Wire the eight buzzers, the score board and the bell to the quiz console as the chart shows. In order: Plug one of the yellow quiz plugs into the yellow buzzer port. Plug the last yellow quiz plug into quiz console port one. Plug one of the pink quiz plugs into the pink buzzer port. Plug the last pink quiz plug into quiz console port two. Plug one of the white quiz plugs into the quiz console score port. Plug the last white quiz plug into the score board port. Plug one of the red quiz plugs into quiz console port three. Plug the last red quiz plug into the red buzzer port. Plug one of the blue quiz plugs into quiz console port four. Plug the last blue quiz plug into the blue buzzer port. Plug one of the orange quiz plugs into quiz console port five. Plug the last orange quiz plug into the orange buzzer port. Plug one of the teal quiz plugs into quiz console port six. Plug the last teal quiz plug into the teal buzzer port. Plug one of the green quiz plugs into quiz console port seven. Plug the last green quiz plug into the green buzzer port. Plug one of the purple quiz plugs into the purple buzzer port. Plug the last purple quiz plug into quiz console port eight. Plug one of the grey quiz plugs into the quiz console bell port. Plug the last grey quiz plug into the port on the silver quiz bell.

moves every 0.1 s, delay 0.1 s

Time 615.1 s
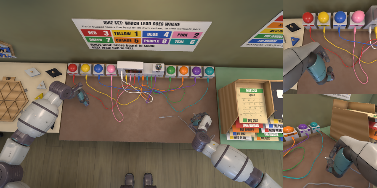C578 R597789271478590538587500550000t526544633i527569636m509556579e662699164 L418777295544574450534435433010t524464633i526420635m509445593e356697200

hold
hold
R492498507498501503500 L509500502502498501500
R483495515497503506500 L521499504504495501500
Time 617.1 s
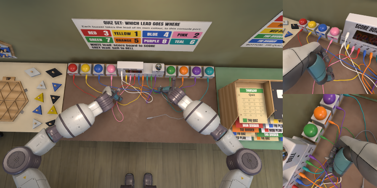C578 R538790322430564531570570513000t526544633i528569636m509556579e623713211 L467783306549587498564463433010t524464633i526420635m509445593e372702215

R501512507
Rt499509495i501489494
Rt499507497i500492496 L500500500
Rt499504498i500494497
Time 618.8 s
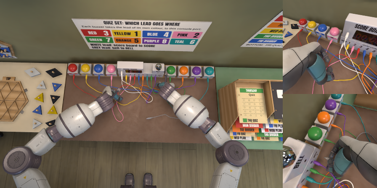C578 R538793330450578538585552504000t525544634i527569636m509556579e608710222 L468783306549587498564463433010t524464633i526420635m509445593e373702215

R499499508499505490500t501508496i502491495
R499500508499504490500t500509496i502490495
R499501507499504491500t500508496i502491495
R499499507499503493500t500507497i501492496
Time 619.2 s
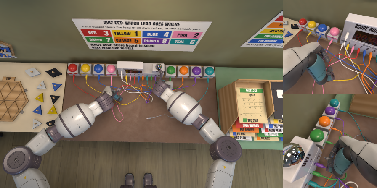C578 R538793333464585539592540498000t525544634i527569637m509556579e600709226 L468783306549587498564462433010t524464633i526420635m509445593e373702215

R499499507499502496500t500506497i501493496
R500499507t500505498i501494497
R500500507
R501500506
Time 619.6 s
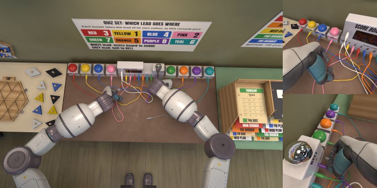C578 R538793336469587539593536496000t525544634i527569637m509556579e595709228 L468783306549587498564463433010t524464633i526420635m509445593e373702215

R500500506
R500500505
R499500504
R500500504
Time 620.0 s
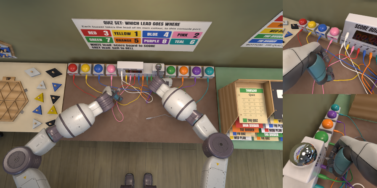C578 R538793338469587539593536496000t524544634i527569637m509556579e594709229 L468783306549587498564463433010t524464633i526420635m509445593e373702215

Rt501506497i501493496
Rt502507497i502492496
Rt502508496i502491495
Rt502509496i502490494
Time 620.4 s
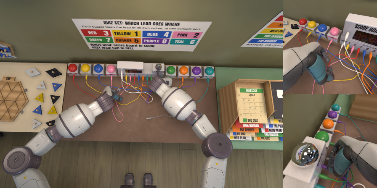C578 R538793338469587539593536496000t524544633i528569637m509556579e593709229 L468783306549587498564463433010t524464633i526420635m509445593e373702215

Rt502510496
R500500502t503515493i503485491m500500501
R500500504t504521489i504480487
R499499505i504480486
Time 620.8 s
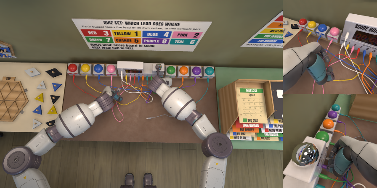C578 R538793338469587539593536496000t523544634i527569637m509556579e593709229 L468783306549587498564463433010t524464633i526420635m509445593e373702215

R499499505i505479485m500500499
R499499504t504521488
R500498504
hold
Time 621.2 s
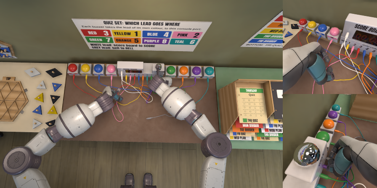C578 R538793339469587539593536496000t523545633i527569637m509556579e592709229 L468783306549587498564463433010t524464633i526420635m509445593e373702215

R501499504
R502499504
R502500504
R502501504
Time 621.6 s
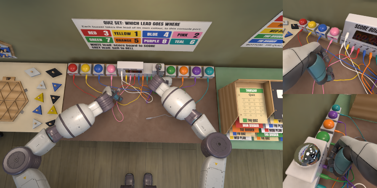C578 R538792339469587539593536496000t523545633i527569637m509556578e592709229 L468783306549587498564463433010t524464633i526420635m509445593e372702215

R501502504
R500502504
hold
R499501504
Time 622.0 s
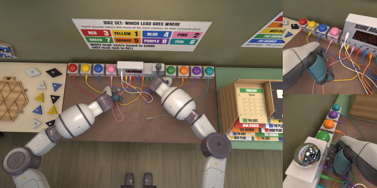C578 R538793339469587539593536496000t523545633i527569637m509556578e592709229 L468783306549587498564463433010t524464633i526420635m509445593e373702215

R498500504
hold
R499499504
R499498505
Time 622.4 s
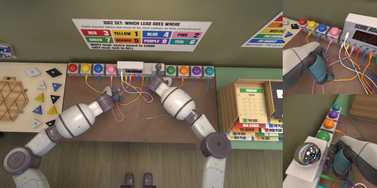C578 R538793339469587539593536495000t523545633i527569637m509556578e592709229 L468783306549587498564463433010t524464633i526420635m509445593e373702215

R500499506e496495502
R500499507
R500499507t506521489
R499499507
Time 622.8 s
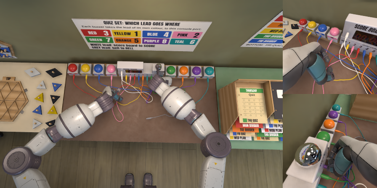C578 R538793340469587539593536495000t522545633i527569637m509556578e591708230 L468783306549587498564463433010t524464633i526420635m509445593e373702215

R499499506
R499499506
hold
hold
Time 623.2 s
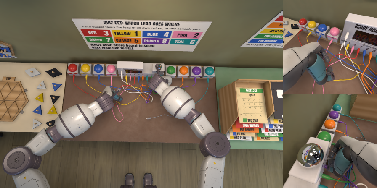C578 R538793341469587539593536495000t522545633i527569637m509556578e590708230 L468783306549587498564463433010t524464633i526420635m509445593e373702215

hold
R500499503
R501499501t505520488
R501500499
R501500497
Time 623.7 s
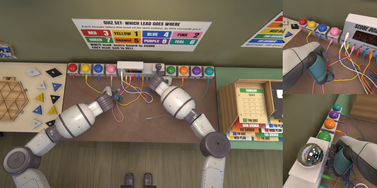C578 R538793341469587539593536496000t522545634i527569637m509556578e591708230 L467783306549587498564462433010t524464633i526420635m509445593e373702215

hold
Rt504519489i504480487
Rt504521488i505479486
hold
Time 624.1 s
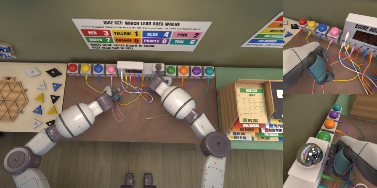C578 R538793340469587539593536496000t523545634i528569637m509556578e591708229 L468783306549587498564462433010t524464633i526420635m509445593e373702215

hold
R501500499t502511495i502489494
R501500500t501500500i501500500
Rt500499500
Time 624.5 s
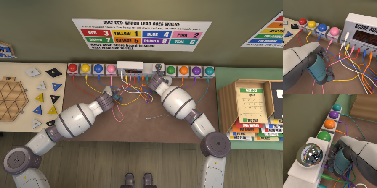C578 R538793340469587539593536496000t523545634i527569637m509556578e591708229 L468783306549587498564462433010t524464633i526420635m509445593e373702215

R500500500i500501500
Rt500499500i500502500
R500500499t500499500
R502495496t500495500i499506500m500500501
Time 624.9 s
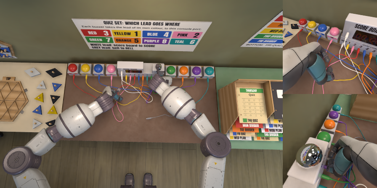C578 R538793340469587539593536496000t523543634i528571637m509556578e592709229 L468783306549587498564462433010t524464633i526420635m509445593e373702215

R504489491t501490501i499509499m500499506
R503483486t501492499i499508498m500500507
R501481479t501497499m500500507
R497480472500499499500t500501499m500500507e522487493
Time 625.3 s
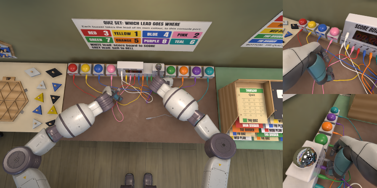C578 R539786333469586540593536496012t524535633i526580635m509555586e598706227 L468783306549587498564462433010t524464633i526420635m509445593e373702215

R495480466499498498500m500499506e523485492
R494483461499495496500t500501500m500499505e523486492
R496489459499493494500e522490491
R498494465499493494500e517493492
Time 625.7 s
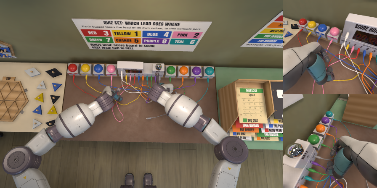C578 R537780318472588538596530502011t524536633i526580635m509554592e608701224 L468783306549587498564462433010t524464633i526420635m509445593e372703215

R499494476499495496500e511494495
R499498487
R499501496499499499500
hold
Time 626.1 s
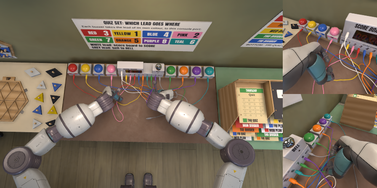C578 R537779313473589537596527505011t524536633i526580635m509554593e611699222 L468783306549587498564462433010t524464633i526420635m509445593e372703215

hold
hold
R500499495500496500500
R500499491500491499500
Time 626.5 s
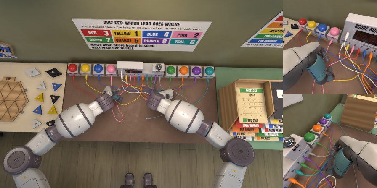C578 R537779312472589535596526509011t524536633i526580635m509554593e611699222 L468783306549587498564462433010t524464633i526420635m509445593e372702215

R500498486501486498500
R499498483501482497500
R500497481501480497500e521491487
R499497481501480498500e522490486
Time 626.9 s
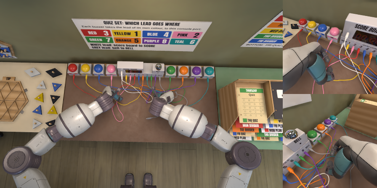C578 R537778306469590530593522529011t524536633i526580635m509554593e618697218 L468783306549587498564462433010t524464633i526420635m509445593e372702215

R499497481502480498500e522491485
R499500480502479498500e522494484
R499498482502479498500
R499499482502480499500
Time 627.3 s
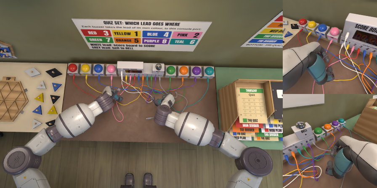C578 R536777297464591522579517558011t524536633i526580635m509554593e627694212 L468783306549587498564462433010t524464633i526420635m509445593e372702215

R499500482502480499500
R499502481503480499500e520496482
R499503482503479499500e519495482
R499505482503479500500e519497481
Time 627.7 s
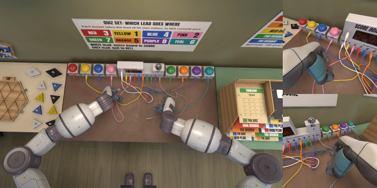C578 R535778290461591516563513577011t524536633i526580635m509554593e635692205 L468783306549587498564462433010t524464633i526420635m509445593e373702215

R499506483502480500500
R499507483503480500500
R499508483503479500500
R500510483503479500500
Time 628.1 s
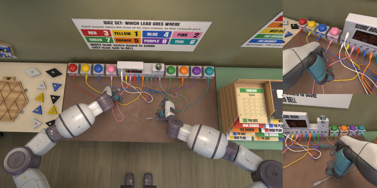C578 R535781281459591507535508593011t524536633i526580635m509554593e642693198 L468783306549587498564462433010t524464633i526420635m509445593e373702215

R499511484503480501500e513498485
R499511484503480501500
R499511484503480501500
R499512484503480501500
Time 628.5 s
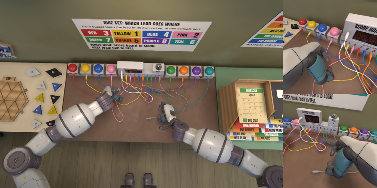C578 R534784275458591501511504599011t524536633i526580635m509554593e646692193 L468783306549587498564462433010t524464633i526420635m509445593e373702215

R499514483502480502500
R499516481502481502500e504495495
R499517481502486502500
R498517483501491501500
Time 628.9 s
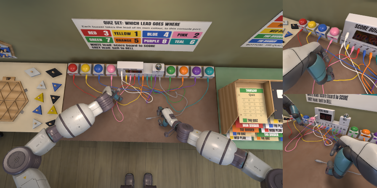C578 R533791267457590493484500599011t524536633i526580635m509554593e648691190 L468783306549587498564462433010t524464633i526420635m509445593e373702215

R499512489
hold
hold
hold
R493505504
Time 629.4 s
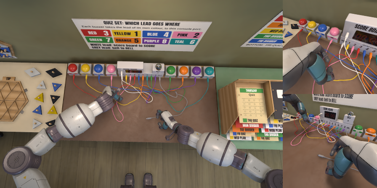C578 R533793265457590492482500598011t524536633i526580635m509554593e649693190 L468783306549587498564463433010t524464633i526420635m509445593e373702215

R486510508
R480515511
R478517513
R480518511
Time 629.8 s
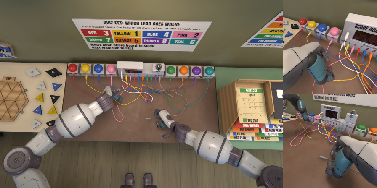C578 R526798269457590492482501598011t524536633i526580635m509554593e643698196 L468783306549587498564463433010t524464633i526420635m509445593e373702215

R485517508
R493516504e492514506
R496514501e495512502
R495510499e496510501
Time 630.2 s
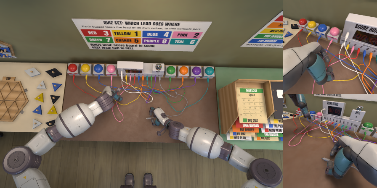C578 R522805271457590491482501598011t524536633i526580635m509554593e639704199 L468783306549587498564462433010t524464633i526420635m509445593e373702215

R491505499e496508502
R491505498e496507503
R493506498e497507502
R496506499i499500500e498506501
